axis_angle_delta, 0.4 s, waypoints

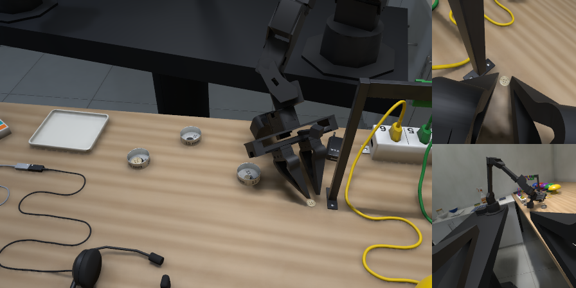R 325 -196 228, -17 99 -4, 99 17 -1, 66. L 502 454 21, 53 50 -69, 68 -73 -1, 16. Camera 933 457 510, -68 -25 -69, -33 94 -2

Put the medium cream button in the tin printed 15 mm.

right position: 0.0 0.0 0.0; rotation: 0.51 0.82 -0.25 0.1
left position: 0.2 0.1 -0.4; rotation: -0.85 0.52 -0.01 0.6; gripper: 2.3
